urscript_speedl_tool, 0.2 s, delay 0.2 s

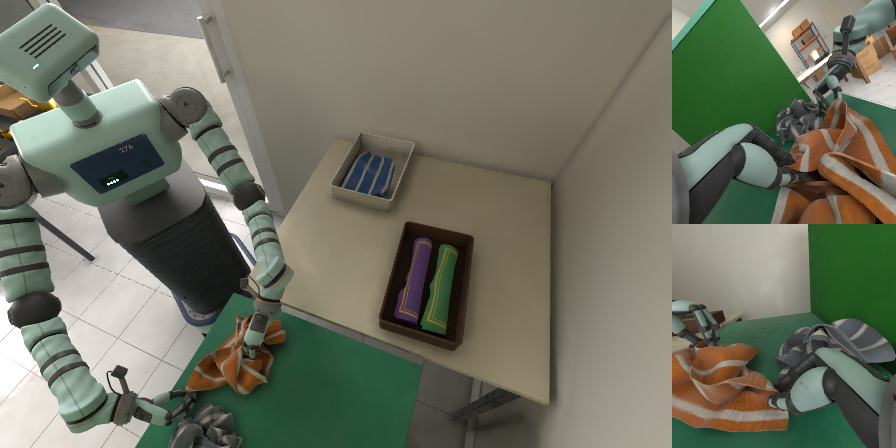R -404 821 132, 55 62 56, 71 0 -70, 0, tips 13 31 106, 16 43 106, 5 43 107. L -257 788 219, -23 92 -30, 14 34 93, 0, tips 12 -32 105, 18 -42 105, 4 -40 106. Base. Camera 838, -5 79 61, 100 7 0

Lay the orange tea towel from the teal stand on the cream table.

speedl(in_tool([0.081, 0.000, -0.076, -0.26, -0.27, 0.02]), a=5) # right
rq_move(255) # right
set_thumb([-0.001, 0.010, -0.006]) # right
set_index([-0.005, -0.008, -0.006]) # right
set_middle([0.000, -0.007, 0.000]) # right
speedl(in_tool([-0.004, -0.010, -0.100, 0.06, -0.23, -0.23]), a=5) # left
rq_move(255) # left
set_thumb([0.000, 0.000, 0.000]) # left
set_index([0.000, 0.000, 0.000]) # left
set_middle([0.000, 0.000, 0.000]) # left
set_base([0.000, 0.000, 0.00])
